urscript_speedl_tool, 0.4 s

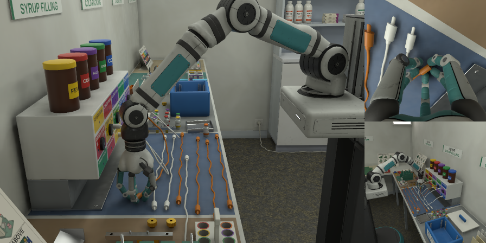R -140 561 954, 0 100 -4, -88 2 48, 26, tips 0 -21 146, 21 -7 146, 12 17 146, -12 18 146, -21 -7 146. Base. Camera 1375, -1 33 94, 100 2 0

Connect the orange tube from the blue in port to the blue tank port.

speedl(in_tool([-0.007, 0.002, -0.024, 0.21, 0.66, -0.01]), a=5)
rq_move(217)
set_thumb([0.000, 0.000, 0.000])
set_index([0.000, 0.000, 0.000])
set_middle([0.000, 0.000, 0.000])
set_ring([0.000, 0.000, 0.000])
set_little([0.000, 0.000, 0.000])
set_base([0.000, 0.000, 0.000])
